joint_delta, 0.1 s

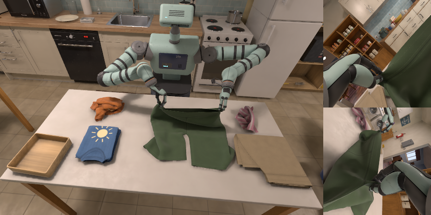R joints 68 50 -37 125 88 -88 30, 483 -51 989, 34 0 -94, 34 93 13, 0, tips 13 33 105, 18 44 105, 5 45 106. L joints 39 104 -29 141 47 -51 92, 481 274 991, 42 -8 -90, -89 17 -43, 0, tips 13 -39 102, 19 -47 106, 2 -44 104. Torso joints 188. Base. Camera 1145 -8 1610, -72 -4 -70, -8 100 2

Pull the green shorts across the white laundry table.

R502503500510501496510500t505535479i497478488m500488493 L494515504509491506514500t504474484i497524487m502509495 B490500500
